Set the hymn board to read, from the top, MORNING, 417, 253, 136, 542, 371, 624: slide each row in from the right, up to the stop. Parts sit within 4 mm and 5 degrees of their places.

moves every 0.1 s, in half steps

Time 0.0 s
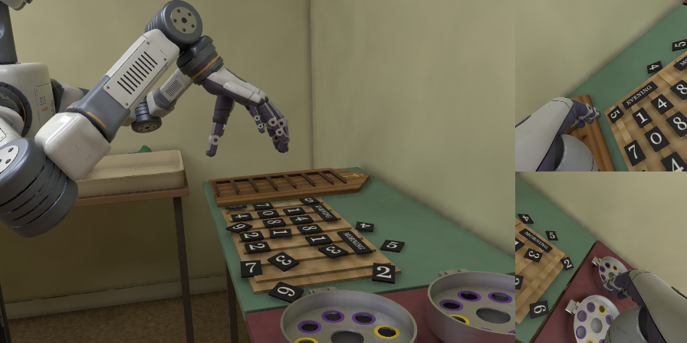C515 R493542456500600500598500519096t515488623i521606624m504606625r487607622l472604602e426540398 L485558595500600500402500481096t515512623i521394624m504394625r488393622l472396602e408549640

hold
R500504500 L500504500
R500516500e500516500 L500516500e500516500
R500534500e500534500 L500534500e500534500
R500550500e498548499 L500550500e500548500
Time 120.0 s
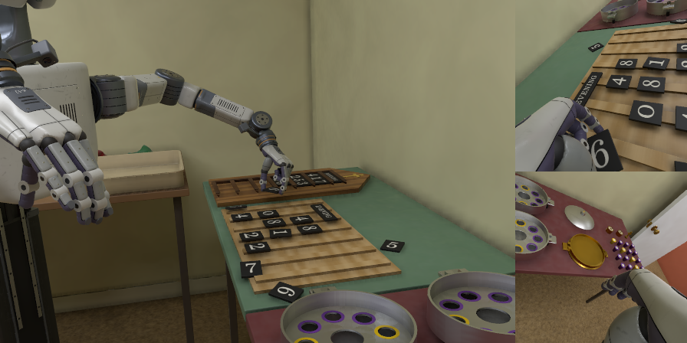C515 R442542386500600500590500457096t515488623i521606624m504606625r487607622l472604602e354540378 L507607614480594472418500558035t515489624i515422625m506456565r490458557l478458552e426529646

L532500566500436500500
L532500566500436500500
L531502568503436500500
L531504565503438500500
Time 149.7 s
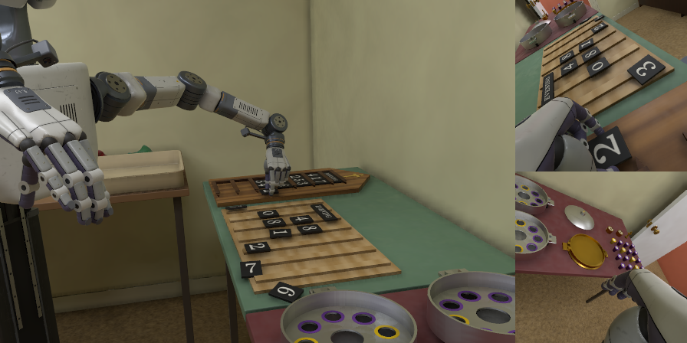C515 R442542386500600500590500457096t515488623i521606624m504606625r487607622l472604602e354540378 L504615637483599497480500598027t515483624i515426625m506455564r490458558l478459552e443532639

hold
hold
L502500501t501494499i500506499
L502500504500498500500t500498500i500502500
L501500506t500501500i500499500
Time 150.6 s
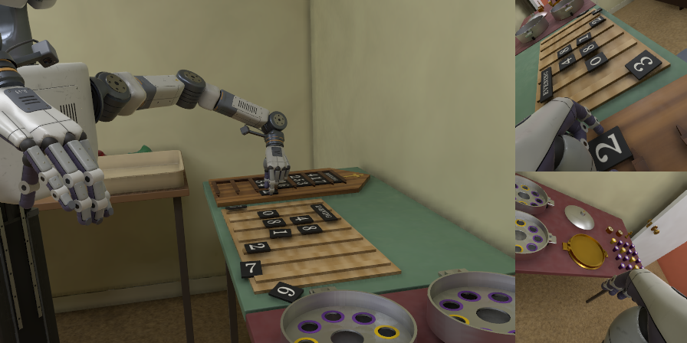C515 R442542386500600500590500457096t515488623i521606624m504606625r487607622l472604602e354540378 L503614641482598504480493598035t515488624i515420626m506455565r490458558l478459553e443531639

L486496570513502503500i500497500m500501507r500501506l500501505
L486498570m500500505
L489502553502500501500m500500503r500501505l501501504
L493500528m500500502
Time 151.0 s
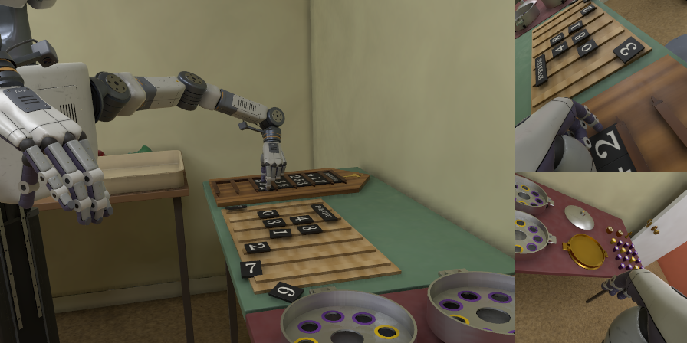C515 R442542386500600500590500457096t515488623i521606624m504606625r487607622l472604602e354540378 L500613654481598509480487597038t515490624i515417626m506456573r490460564l478461558e444533638

L498500509t500499500
Ll500500501
hold
Li499502500
L499494494500504500500t500504500i499498500
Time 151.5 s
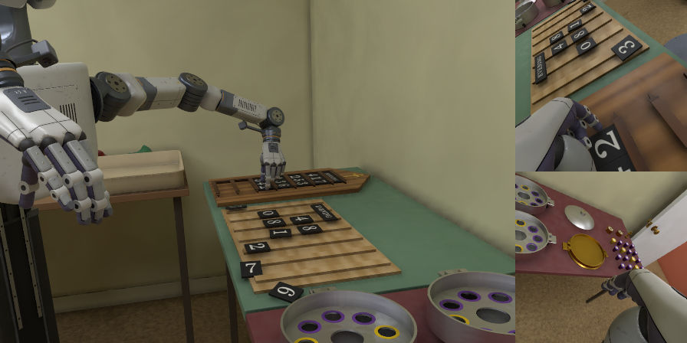C515 R442542386500600500590500457096t515488623i521606624m504606625r487607622l472604602e354540378 L500613655480598510480486597038t515489624i515416626m506456574r490460566l479461560e444533638

L497482485500508497500i500497499
L490472467498520496500
L481468447498538493500i500499500
L473476433496552492500
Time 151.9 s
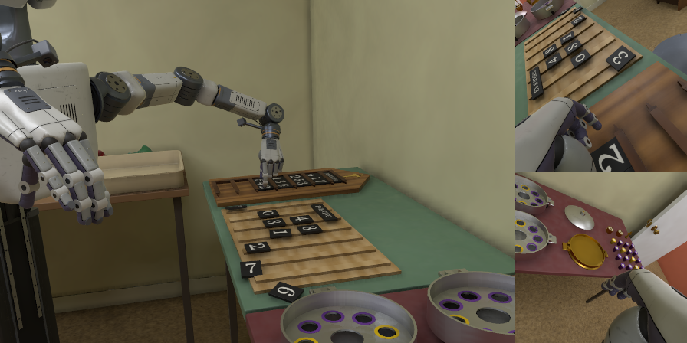C515 R442542386500600500590500457096t515488623i521606624m504606625r487607622l472604602e354540378 L499609649484598511494487599043t515493624i515413625m506456574r490460566l479461560e440527640

L468486431493560492500
L465496434491562493500
L465498437491562493500
L466500440489560494500e488494506
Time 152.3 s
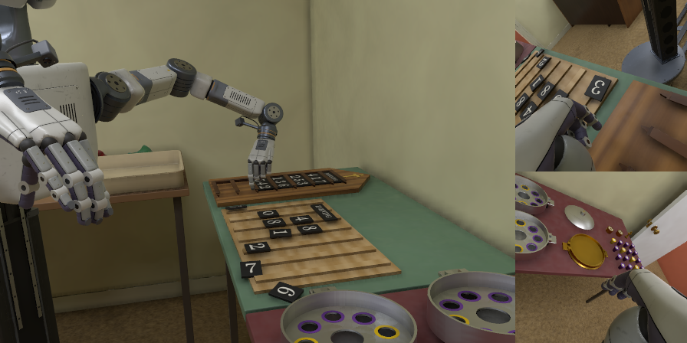C515 R442542386500600500590500457096t515488623i521606624m504606625r487607622l472604602e354540378 L492607636495599511534491594043t515493624i514414625m506456574r490460566l479461560e436521642

L464500439490560497500
L465500437490562497500
L466500440490562497500
L469500440488560499500
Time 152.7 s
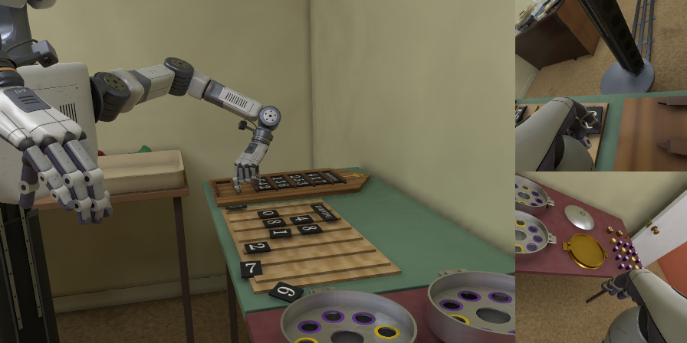C515 R442542386500600500590500457096t515488623i521606624m504606625r487607622l472604602e354540378 L486607623502600505570495572043t515493624i514414625m506456574r490460566l479461560e435521643

L467502438487560500500
L469508440489560501500
L469516442489560501500
L476524453490548503500
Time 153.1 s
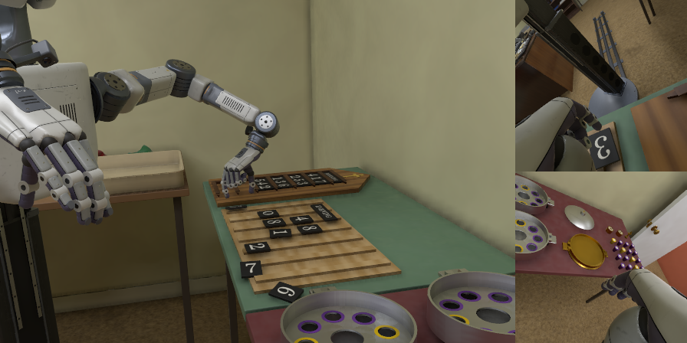C515 R442542386500600500590500457096t515488623i521606624m504606625r487607622l472604602e354540378 L479608611502600496593499538043t515493624i514414625m506456574r490460566l479461560e437523642

L483526469493532502500
L492522484497516500500
L497512495
hold
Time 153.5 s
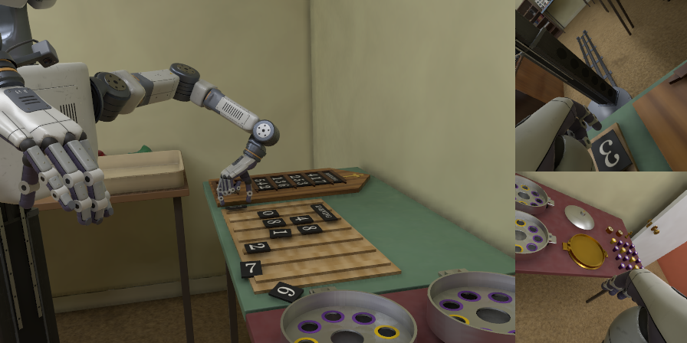C515 R442542386500600500590500457096t515488623i521606624m504606625r487607622l472604602e354540378 L477613607501600493597501523043t515493624i514414625m506456574r490460566l479461560e439525641

hold
hold
L500518500499500502500
L500532500498502503500
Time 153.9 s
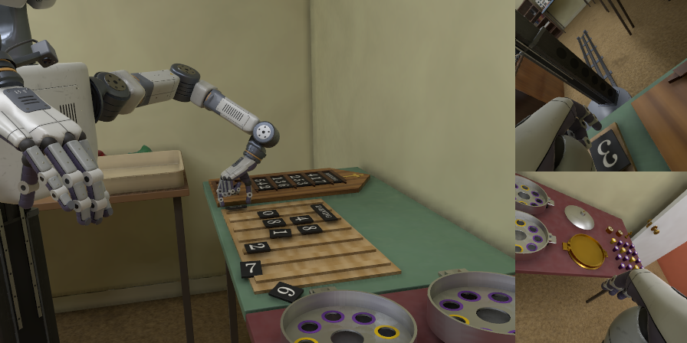C515 R442542386500600500590500457096t515488623i521606624m504606625r487607622l472604602e354540378 L477615607500600493597502523043t515493624i514414625m506456574r490460566l479461560e439526641

L500528497
hold
hold
hold
Lt500499500
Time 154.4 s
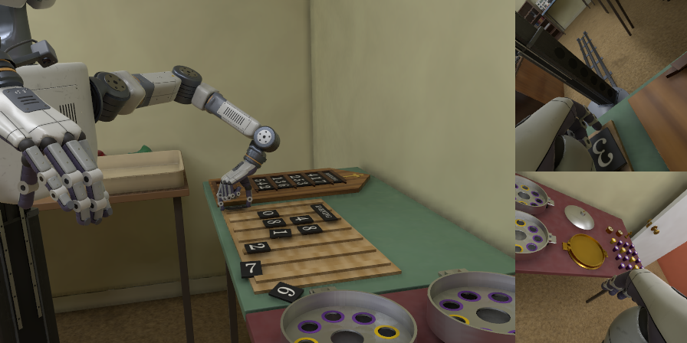C515 R442542386500600500590500457096t515488623i521606624m504606625r487607622l472604602e354540378 L477617606500600492597502522043t515493624i514414625m506456574r490460566l479461560e441527640

Lt500495500i501505500
hold
L500500500t500495500i500505500
Lt500495500i500505500
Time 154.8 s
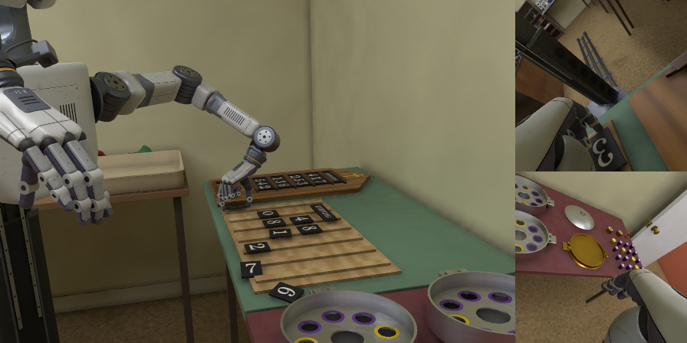C515 R442542386500600500590500457096t515488623i521606624m504606625r487607622l472604602e354540378 L477617606500600492597502522038t515491624i515419625m506456574r490460566l479461560e440527640

Lt500495500i500505500
Lt500496500i500505500
L502494501t500497500i500503500
L502482501502500501500t501493500i501506499m500500497r500500498l500500498
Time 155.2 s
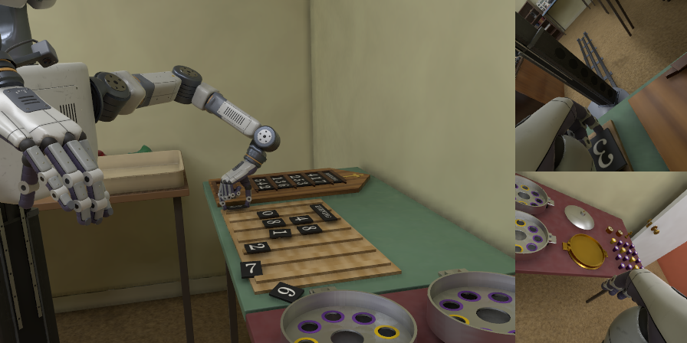C515 R442542386500600500590500457096t515488623i521606624m504606625r487607622l472604602e354540378 L477616606499600492597502522036t515490624i515421626m506456574r490460566l479461560e440527640

L506466515504502501500r500500497l501500497
L513454535509504502500t501491499i501508499m500500497
L523456561514506501500m500500497r500500497l501499497
L531472580522510502500m500500497r500500497
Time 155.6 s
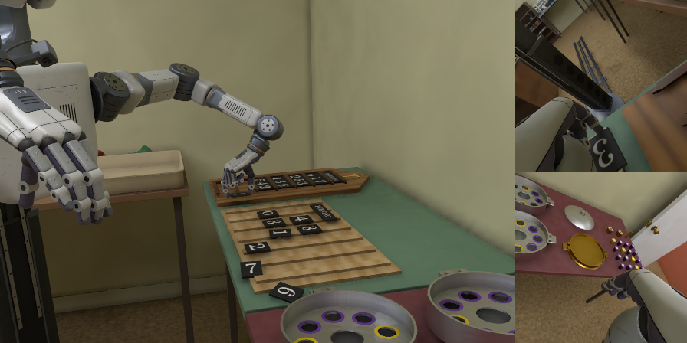C515 R442542386500600500590500457096t515488623i521606624m504606625r487607622l472604602e354540378 L480608615499600500598501519034t515489624i515422625m506456569r491460562l479460556e439525641

L535492591526512503500m500500497l500500498
L535508588523512503500t500493500m500500497r500500497l500500498
L529520573519510502500
L519532553514506501500m500499498r499499498l500499498
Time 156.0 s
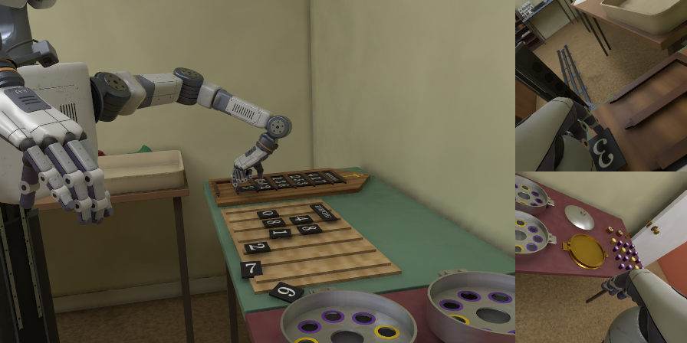C515 R442542386500600500590500457096t515488623i521606624m504606625r487607622l472604602e354540378 L486610632497599514599501512035t515489624i515422625m506456566r491460559l479460553e442529640

L509536530510504500500
L504530514
L502518504t500492500m500500499r500498499
L500508500501500498500
